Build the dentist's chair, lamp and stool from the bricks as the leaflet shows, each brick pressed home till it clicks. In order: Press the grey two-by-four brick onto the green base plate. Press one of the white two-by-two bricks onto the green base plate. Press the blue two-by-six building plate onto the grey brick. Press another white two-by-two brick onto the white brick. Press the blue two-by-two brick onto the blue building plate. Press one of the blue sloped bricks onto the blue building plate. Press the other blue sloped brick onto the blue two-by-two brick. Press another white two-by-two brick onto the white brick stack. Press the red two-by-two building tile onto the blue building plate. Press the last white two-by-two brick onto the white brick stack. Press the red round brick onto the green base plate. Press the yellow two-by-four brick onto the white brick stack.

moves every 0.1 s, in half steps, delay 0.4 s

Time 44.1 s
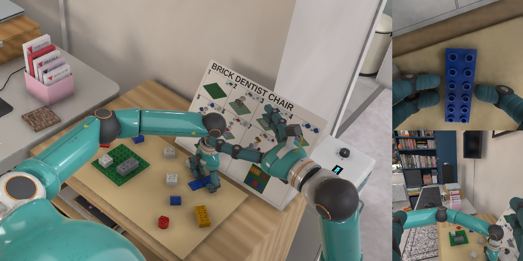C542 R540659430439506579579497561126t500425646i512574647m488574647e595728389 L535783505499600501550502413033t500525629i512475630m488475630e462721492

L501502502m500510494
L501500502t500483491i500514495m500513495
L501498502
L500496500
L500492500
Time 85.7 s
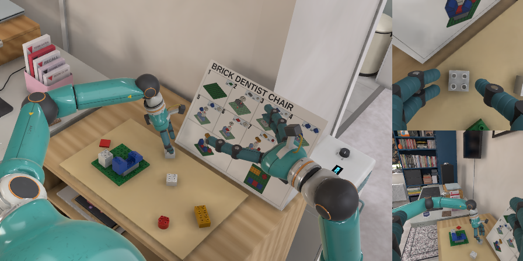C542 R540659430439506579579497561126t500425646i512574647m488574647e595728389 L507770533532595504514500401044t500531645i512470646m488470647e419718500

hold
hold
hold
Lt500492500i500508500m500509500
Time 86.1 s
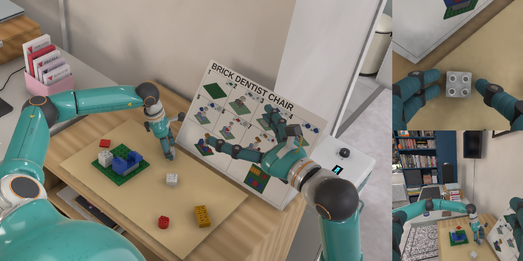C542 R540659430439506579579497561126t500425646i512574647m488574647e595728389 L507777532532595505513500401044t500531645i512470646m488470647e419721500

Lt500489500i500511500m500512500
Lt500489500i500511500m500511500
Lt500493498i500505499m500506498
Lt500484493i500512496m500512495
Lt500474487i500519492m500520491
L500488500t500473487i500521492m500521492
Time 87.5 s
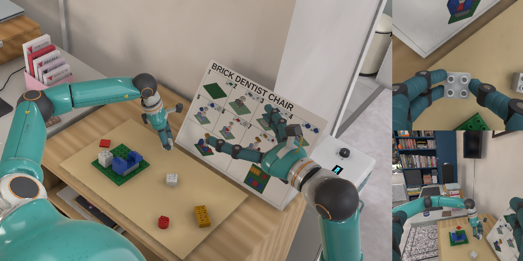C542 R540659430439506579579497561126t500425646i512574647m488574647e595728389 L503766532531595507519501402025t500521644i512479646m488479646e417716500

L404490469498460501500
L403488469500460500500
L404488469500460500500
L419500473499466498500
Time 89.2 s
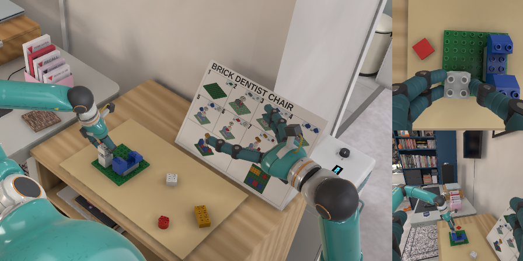C542 R540659430439506579579497561126t500425646i512574647m488574647e595728388 L458764518521594527574503433025t500521644i512479646m488479646e375698481

hold
L500502500
hold
hold
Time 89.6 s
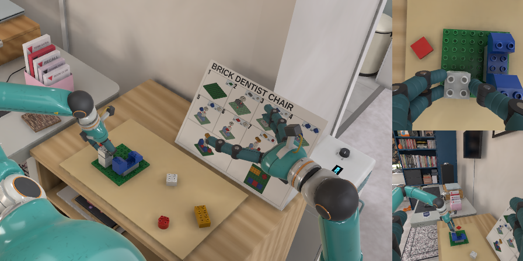C542 R540659430439506579579497561126t500425646i512574647m488574647e595728388 L458766517521594528574503433025t500521644i512479646m488479646e375698481

L502502499
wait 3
L502506499
L502510499
L500514500
L500518500
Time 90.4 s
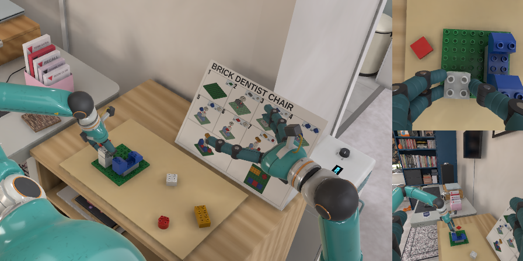C542 R540659430439506579579497561126t500425646i512574647m488574647e595728388 L458766517521594528575503433025t500521644i512479646m488479646e375698481

L500518500
L500520500
hold
hold
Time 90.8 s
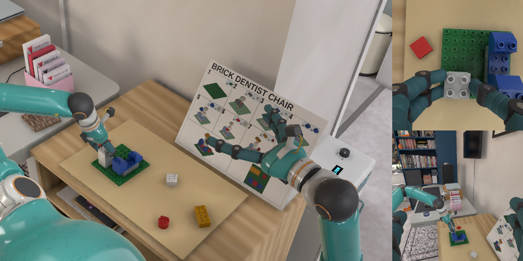C542 R540659430439506579579497561126t500425646i512574647m488574647e595728388 L459767517521593528574503433025t500521644i512479646m488479646e375698481

L500510500t500479492i500517495m500517495
L500502500t500493498i500506499m500506499
L502502499t500501500i500499500m500499500
L502502499t500502500i500498500m500498500
Lt500503500i500497500m500497500
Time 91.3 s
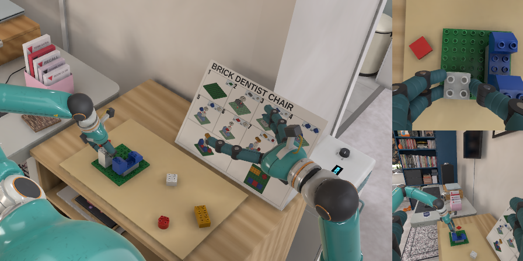C542 R540659429439506579579497561126t500425646i512574647m488574647e595728388 L459767517522593529574503433025t500521644i512479646m488479646e375698481

Lt500504500i500497500m500497500
L500500500t500503500
Lm500498500
Lt500502500i500498500m500498500
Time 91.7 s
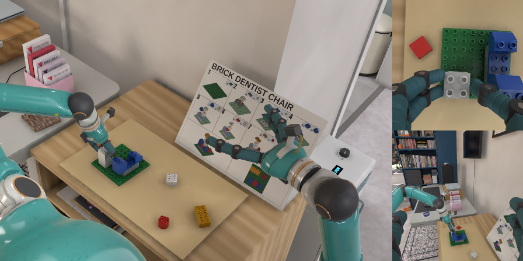C542 R540659430439506579579497561126t500425646i512574647m488574647e595728388 L459767517521594528574503433029t500523644i512476646m488476646e375698481

Lt500502501
L500488500t500503501
L501468502m500499500
L499454513499512507500
L495450535496532517500
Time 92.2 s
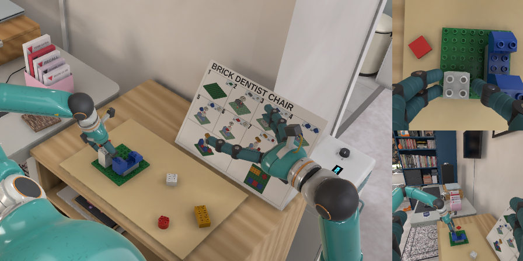C542 R540659430439506579579497561126t500425646i512574647m488574647e595728388 L459767517521594528574503433036t500527645i512473646m488473646e375698481

L494466552493550525500
L493490561488562529500e547522539
L492510564486568528500
L491518567485570526500
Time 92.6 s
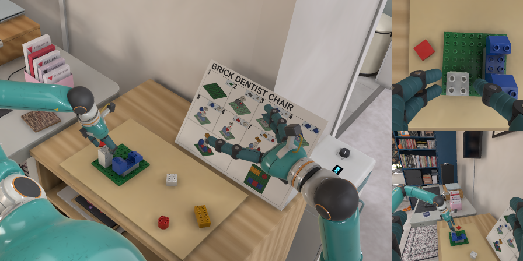C542 R540659430439506579579497561126t500425646i512574647m488574647e595728388 L458761518520594527572504431040t500529645i512472646m488472646e375697481

L492532558485562521500
L492548549487552516500
L494554533491536510500
L498550516497518503500
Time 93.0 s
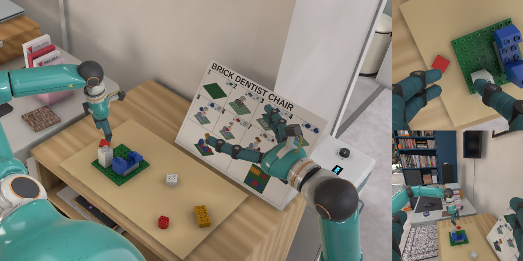C542 R540660430439507579579497561126t500425646i512574647m488574647e595728389 L457757530510599512535508407040t500529645i512472646m488472646e385702488

L498536505500506500500
L498518501
hold
hold
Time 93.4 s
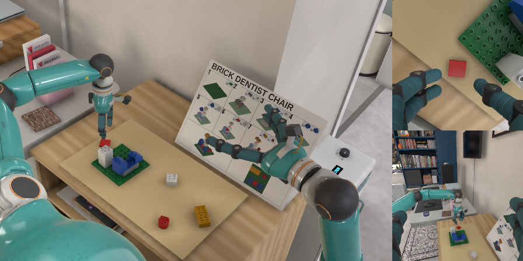C542 R540659430439507579579497561126t500425646i512574647m488574647e595728389 L455768541500600499496499400040t500529645i512472646m488472646e396710495

hold
L501516497503500501500
L502530495
L500536496
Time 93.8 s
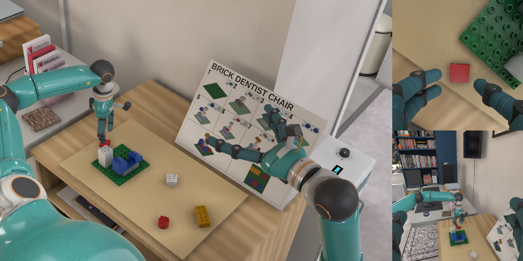C542 R540659430439506579579497561126t500425646i512574647m488574647e595728389 L455771541500600499494499400040t500529645i512472646m488472646e396711495

L499532498
L500520500
hold
hold
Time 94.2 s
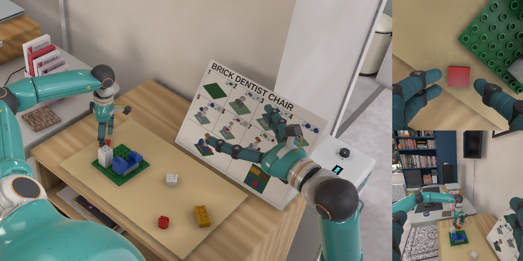C542 R540659430439506579579497561126t500425646i512574647m488574647e595728389 L455775540499600500494500400040t500529645i512472646m488472646e396712495

hold
L501502508
L502502514i500499500
L501502519m500499501
L501500519i500499501m500498501
L500488511
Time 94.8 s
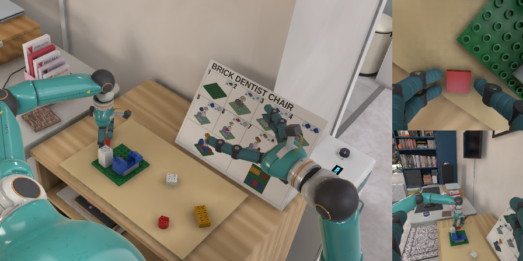C542 R540659430439506579579497561126t500425646i512574647m488574647e595728389 L455779540500600500494500400040t500530645i512472646m488472646e396713495

L498478501t500499500
L498480496m500499500
hold
Lm500501500
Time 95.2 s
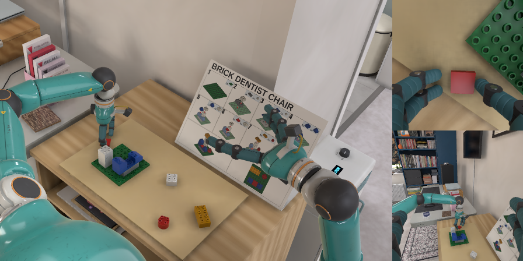C542 R540659430439506579579497561126t500425646i512574647m488574647e595728389 L455778543500600500494500400041t500530646i512472646m488473646e398714496

hold
L500498500
L500482500
L501462502
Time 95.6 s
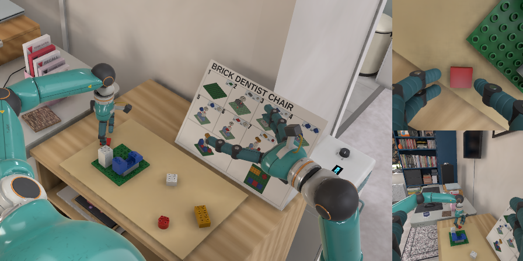C542 R540659430439506579579497561126t500425646i512574647m488574647e595728389 L455775543500600500494500400041t500530646i512471647m488471647e398713495

L500442500
L500432500
L502438499
L500456500e503480501
L500476500e504486500
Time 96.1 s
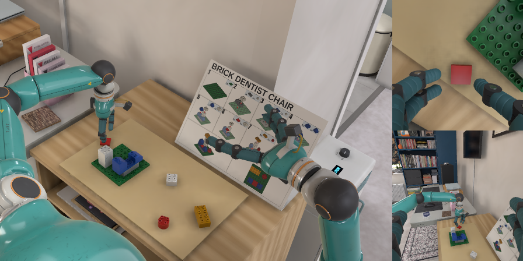C542 R540659430439506579579497561126t500425646i512574647m488574647e595728389 L455770543500600500494500400041t500529646i512471647m488472647e398710495

Le503496501
L500502500
hold
Lm500499500
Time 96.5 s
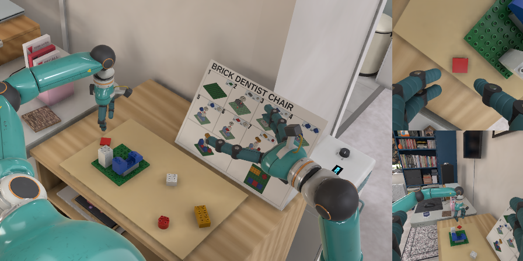C542 R540659430439506579579497561126t500425646i512574647m488574647e595728388 L455758543500600500494500400041t500529646i512471647m488472647e398706495

Lt500507502i500494501m500493501
Lt500522504i500479503m500479503
Lt500535503i500469502m500464502
Lt500537498i500462498m500464498
Lt500526496m500475497
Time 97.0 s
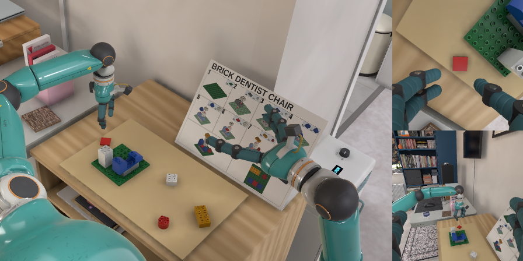C542 R540659430439506579579497561126t500425646i512574647m488574647e595728389 L455758543500600500494500400041t500529646i512471647m488472647e398706495

Lt500514496m500486497
Li500494498
Lm500498499
L500502500t500496500i500503500m500504500
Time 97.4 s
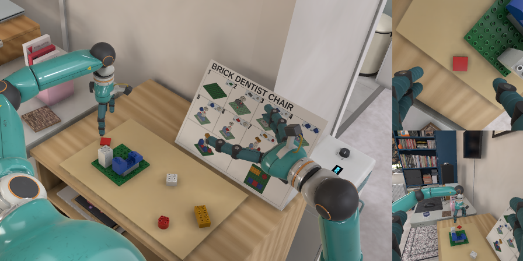C542 R540659430439506579579497561126t500425646i512574647m488574647e595728388 L455758543500600500494500400104t500562649i512442650m488440650e398706495

L500510500t500488500i500512500m500512500
L500520500t500488500i500512500
L499526498t500490499i500510499m500510499
L499526498t500493499i500510499m500510499
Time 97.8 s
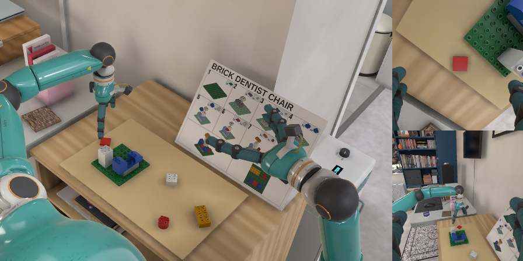C542 R540659430439506579579497561126t500425646i512574647m488574647e595728388 L455758543500600500494500400126t500575646i512426647m488426647e398706495

L499526498t500494500i500511500m500511500
L499526498t500495500i500512500m500512500
L500526500t500494500i500513498m500512499
L502526499497500499500t500493500i500512493m500511495
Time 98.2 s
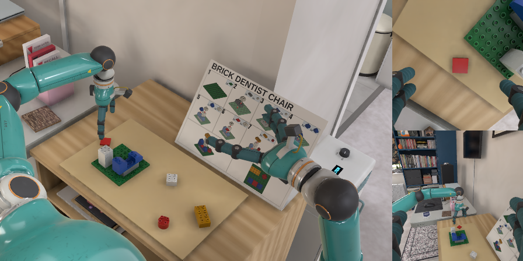C542 R540659430439506579579497561126t500425646i512574647m488574647e595728388 L455762543500600500494500400104t500561646i512440647m488440647e398708495

L502524499t500492500i500513487m500512489
L500520500500500500500t500491499i500512486m500513485
L499520498t500491496i500509491m500511489
L499520498t500491492i500503496m500503494
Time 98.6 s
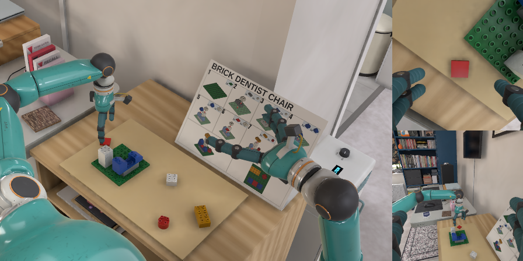C542 R540659430439506579579497561126t500425646i512574647m488574647e595728388 L455768543500600500494500400082t500554646i512455645m488454646e398710495

L500518500t500490488i500502499m500503498
L500514500t500488487
L500508500t500491495i500503499m500503499
L500504500t500495503i500507498m500507498
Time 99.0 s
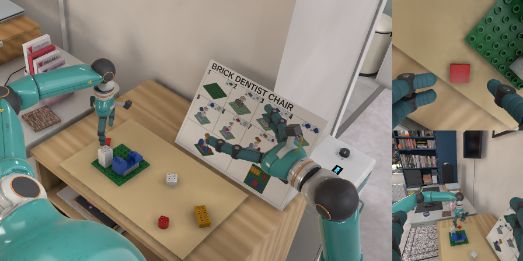C542 R540659430439506579579497561126t500425646i512574647m488574647e595728388 L455772543500600500494499400059t500545644i512469632m488469632e397711495

Lt500504503i500501500m500500501
Lt500501497i500498501m500498501
L500502500t500499495i500497501m500497501
L499516498500498500500t500499498i500500499m500501500
